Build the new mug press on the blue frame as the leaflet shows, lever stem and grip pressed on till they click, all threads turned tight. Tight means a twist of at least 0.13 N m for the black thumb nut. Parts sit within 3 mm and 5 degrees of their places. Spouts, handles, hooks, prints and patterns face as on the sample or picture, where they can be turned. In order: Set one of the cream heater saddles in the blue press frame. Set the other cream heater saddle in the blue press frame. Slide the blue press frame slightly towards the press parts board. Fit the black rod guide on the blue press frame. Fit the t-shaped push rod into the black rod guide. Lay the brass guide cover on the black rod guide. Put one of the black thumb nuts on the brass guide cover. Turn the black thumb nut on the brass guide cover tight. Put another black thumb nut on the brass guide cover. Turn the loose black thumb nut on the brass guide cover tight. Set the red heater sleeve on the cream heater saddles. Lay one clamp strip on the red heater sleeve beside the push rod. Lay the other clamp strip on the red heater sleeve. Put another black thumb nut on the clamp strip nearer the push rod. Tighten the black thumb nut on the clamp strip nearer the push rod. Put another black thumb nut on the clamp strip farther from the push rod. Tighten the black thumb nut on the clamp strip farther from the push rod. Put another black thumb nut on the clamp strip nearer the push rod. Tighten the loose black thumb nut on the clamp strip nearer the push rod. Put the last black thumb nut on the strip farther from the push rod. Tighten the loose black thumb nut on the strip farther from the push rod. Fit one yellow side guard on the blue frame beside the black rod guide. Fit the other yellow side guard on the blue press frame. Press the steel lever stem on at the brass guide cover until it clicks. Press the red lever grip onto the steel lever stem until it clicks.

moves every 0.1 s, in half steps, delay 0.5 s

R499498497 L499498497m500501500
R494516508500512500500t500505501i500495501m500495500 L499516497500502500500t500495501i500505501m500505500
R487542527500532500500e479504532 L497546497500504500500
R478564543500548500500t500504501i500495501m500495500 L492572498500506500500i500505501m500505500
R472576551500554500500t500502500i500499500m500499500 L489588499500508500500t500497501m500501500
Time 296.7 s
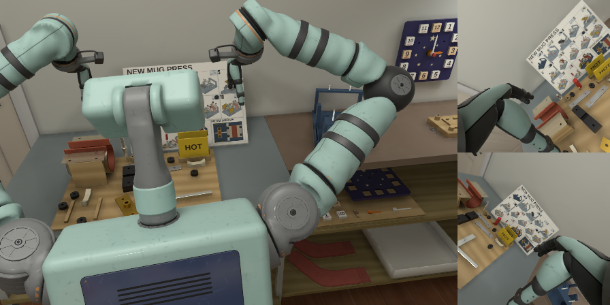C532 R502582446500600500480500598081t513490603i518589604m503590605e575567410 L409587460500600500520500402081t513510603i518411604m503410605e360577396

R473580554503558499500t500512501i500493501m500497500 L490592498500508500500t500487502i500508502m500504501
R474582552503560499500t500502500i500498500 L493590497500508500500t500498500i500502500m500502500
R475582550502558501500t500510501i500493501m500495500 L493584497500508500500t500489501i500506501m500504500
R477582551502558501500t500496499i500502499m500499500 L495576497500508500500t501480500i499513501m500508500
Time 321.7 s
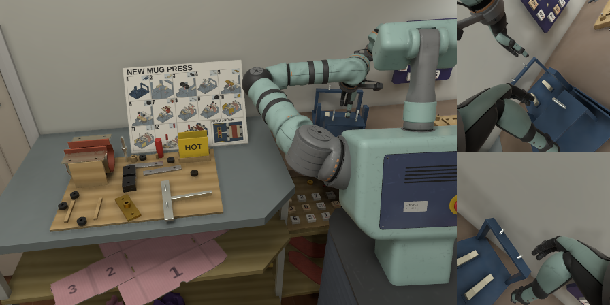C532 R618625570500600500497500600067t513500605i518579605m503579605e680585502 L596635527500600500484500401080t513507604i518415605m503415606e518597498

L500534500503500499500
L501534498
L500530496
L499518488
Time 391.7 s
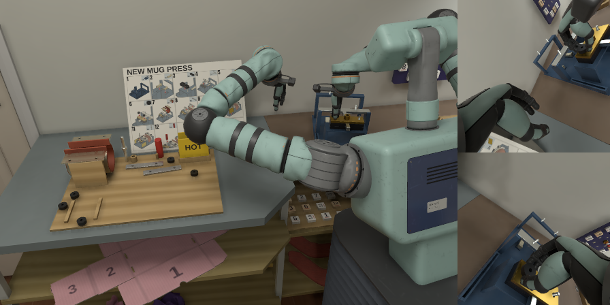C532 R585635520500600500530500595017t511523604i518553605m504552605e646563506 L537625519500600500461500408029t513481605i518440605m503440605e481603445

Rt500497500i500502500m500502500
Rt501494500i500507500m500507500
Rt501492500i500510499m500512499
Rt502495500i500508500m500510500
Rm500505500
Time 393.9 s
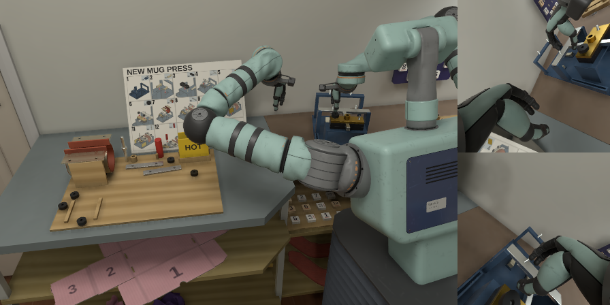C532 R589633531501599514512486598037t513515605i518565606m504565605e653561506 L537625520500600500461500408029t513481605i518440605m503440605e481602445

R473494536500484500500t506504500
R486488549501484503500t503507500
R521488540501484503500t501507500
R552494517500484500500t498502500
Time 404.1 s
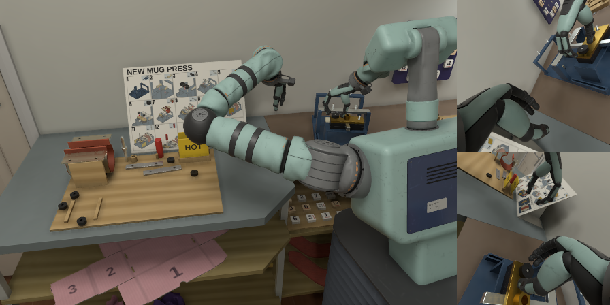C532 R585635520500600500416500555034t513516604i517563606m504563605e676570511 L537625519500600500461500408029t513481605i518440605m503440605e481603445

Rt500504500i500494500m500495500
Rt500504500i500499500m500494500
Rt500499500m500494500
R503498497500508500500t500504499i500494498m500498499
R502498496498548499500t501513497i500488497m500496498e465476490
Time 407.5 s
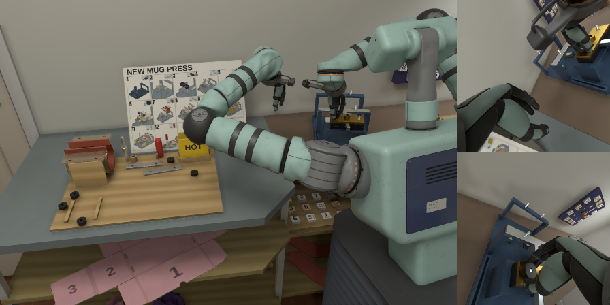C532 R584636520500600500565500576024t506521603i518556606m504558606e637561501 L537625519500600500461500408029t513481605i518440605m503440605e480603445

hold
hold
hold
R505496498
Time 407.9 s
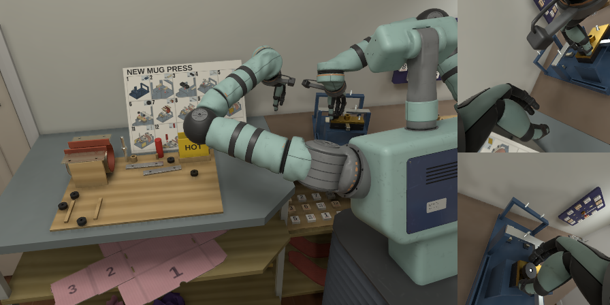C532 R584636520500600500565500576034t512516605i518563606m503563606e637561501 L537625519500600500461500408029t513481605i518440605m503440605e481603445

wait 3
R502476501500496500500 L484498521500492500500t500506500i500495500m500495500
R502456505500488500500 L465498543500484500500t500511500i500489500m500489500
R503462517500470500500 L453496555502480501500t500516500i500484500m500484500
R504474526500452500500 L447496562501478503500t500514500i500486500m500486500
R503482532500444500500 L451496559501480503500i500492500
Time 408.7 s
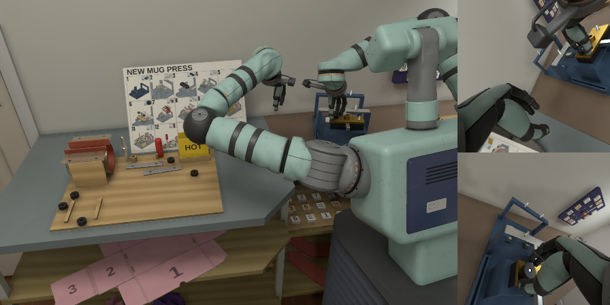C532 R585636520500600500565500576034t512516604i518562606m503563606e637561501 L537625519500600500461500408029t513481605i518440605m503440605e481603445

R503486537500444500500 L460496550502484501500
R505486542502448501500 L477498527502490501500
R504484544501456503500
R503488528499474502500 L501496498
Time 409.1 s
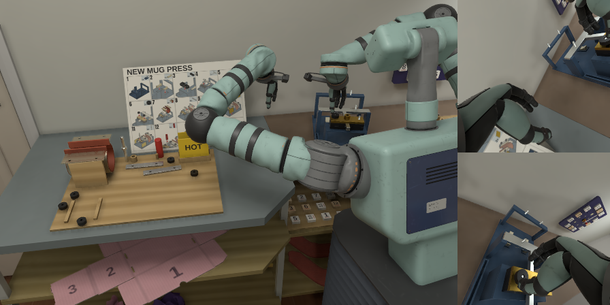C532 R585629522500600500556500583034t512516604i518562606m503563606e641558500 L530625528500600500470500405047t513490605i518430605m503431605e482604448

R503494508
R503496499
hold
L503496499
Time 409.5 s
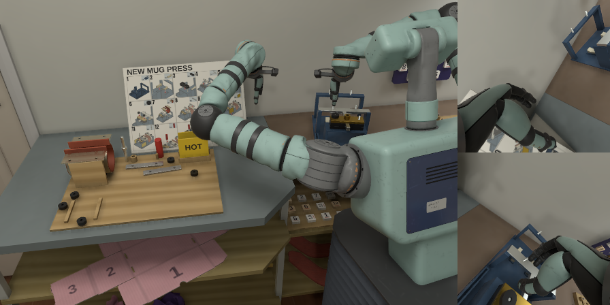C532 R585627531501600500517500599034t512516604i518562606m503563606e652558503 L521626538500600500481500402065t513499605i518422605m503422605e484604453

hold
B499503500
B496511501
B492522502
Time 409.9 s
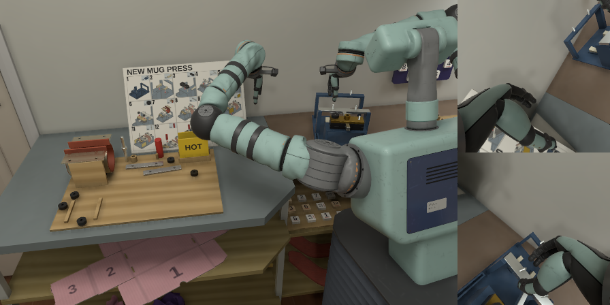C532 R585625534500600499506501600034t512516604i518562606m503563606e656559504 L521626538500600500482500402065t513499605i518422605m503422605e484604453

R493494492503500499500 B488533503
R491494491 B485542503
B482550504
B480556505
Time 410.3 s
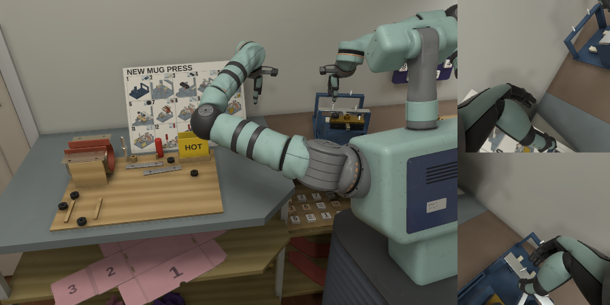C532 R585625534500600499506501600034t512516604i518562606m503563606e656559504 L520625538499600500482500402065t513499605i518422605m503422605e484604453

B479558505
B478558505
B479556505
B481552505
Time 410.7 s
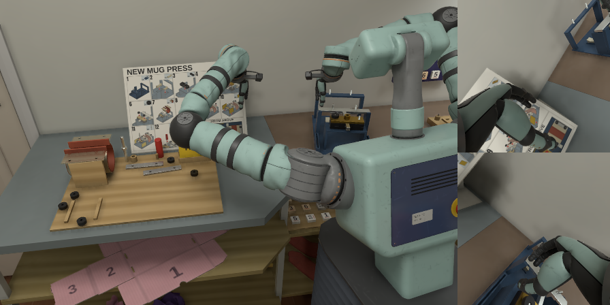C532 R570625523500600500505500600034t512516604i518562606m503563606e643559496 L505625527500600500483500402065t513499605i518422605m503422605e472604443

B483546504
B486538503
B490528502
B494516502
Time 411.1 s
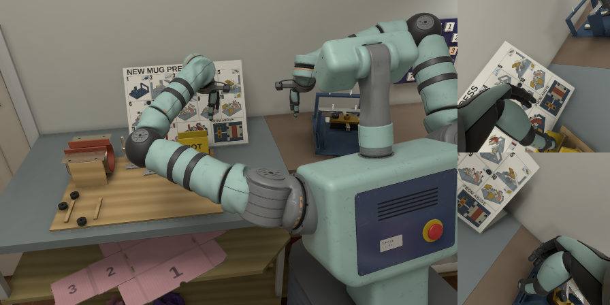C532 R546625506500600500503500600034t512516604i518562606m503563606e620559480 L481626508500600500484500401065t513499605i518422605m503422605e449604425

B498507501
B502509501
B504519501
B505532502
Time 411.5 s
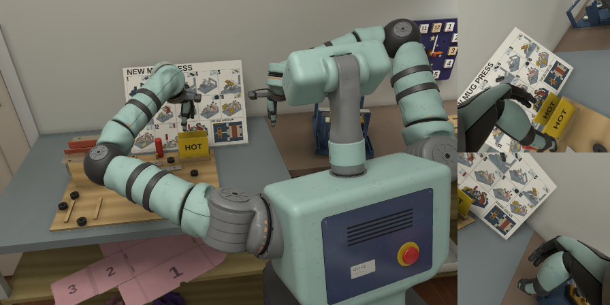C532 R528625493500600500502500600034t512516604i518562606m503563606e602559467 L463625494500600500485500401065t513499605i518422605m503422605e432604410

B506543504
B507552505
B508558505
B509561505
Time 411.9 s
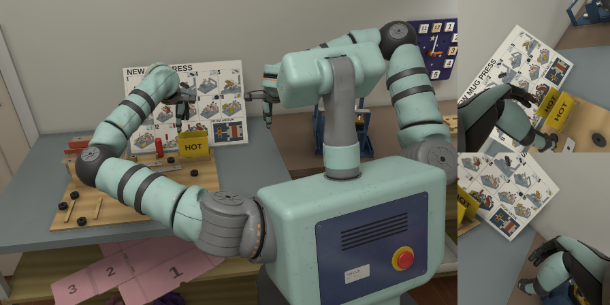C532 R525625492499600500502500600034t512516604i518562606m503563606e597559464 L460625493499600500486500401065t513499605i518422605m503422605e427604406

B509560505
B509558505
B508553505
B506546504
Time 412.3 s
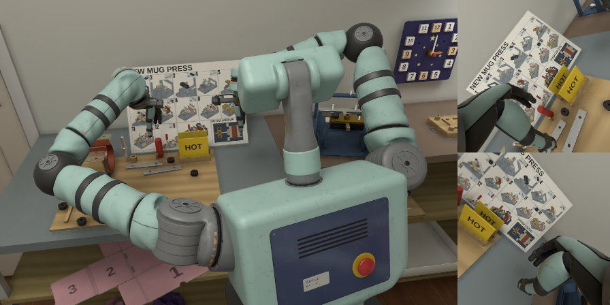C532 R501625486500600500501500600034t512516604i518562606m503563606e577559461 L437625487500600500487500401065t513499605i518422605m503422605e408604401

B505536503
B504524502
B502511501
hold
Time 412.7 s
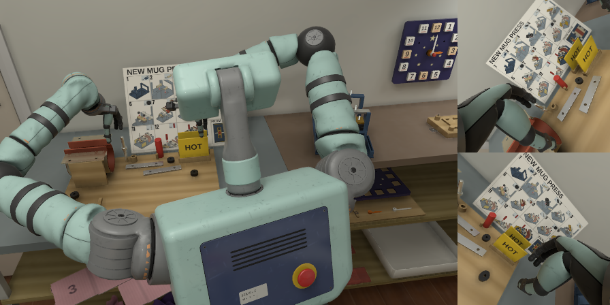C532 R473625481500600500499500600034t512516604i518562606m503563606e549559456 L408626480500600500488500401065t513499605i518422605m503422605e381604393

L509494500
hold
hold
hold
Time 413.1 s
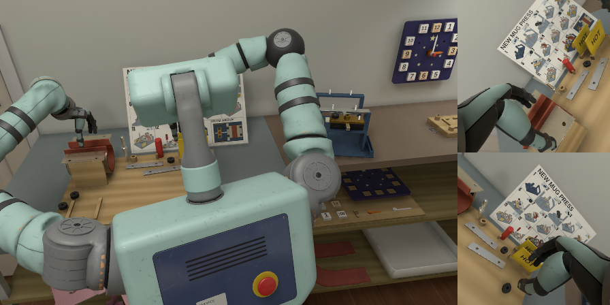C532 R458625477500600500498500600034t512516604i518562606m503563606e532559453 L393626476500600500489500401065t513499605i518422605m503422605e364604389

hold
hold
R515522505500486500500t501499500i500501500 L492500518500492500500
R526548510500472500500t501497500i500503500m500503500 L477506540500484500500
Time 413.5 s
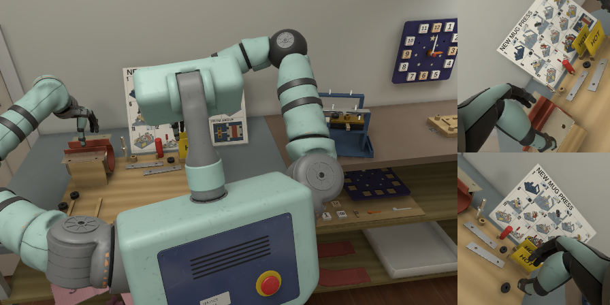C532 R459625477500600500498500600034t512516604i518562606m503563606e531559453 L394625476499600500489500401065t513499605i518422605m503422605e364604389

R535566516499464502500 L469510554500478500500
R538572518499460502500t500498500 L468512556500476500500
R532578512500462500500 L477522540501480503500
R522578506500468500500 L489526519501484503500
